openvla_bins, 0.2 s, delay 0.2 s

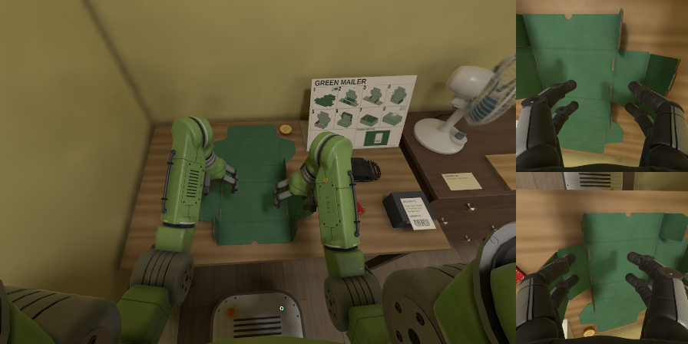R 106 90 712, -23 54 81, -97 -9 -21, 74, tips 18 -45 147, 18 45 147, -18 45 147, -18 -46 146. L -126 47 740, 11 54 84, -99 9 7, 75, tips 19 46 147, 18 -45 147, -18 -45 147, -18 45 146. Base. Camera 806, 0 -55 -84

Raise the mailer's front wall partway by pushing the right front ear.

123 153 124 128 126 129 127 128 134 121 128 121 120 128 121 120 128 135 121 136 136 137 128 126 130 127 128 122 122 128 135 120 128 135 120 128 121 120 128 128 128
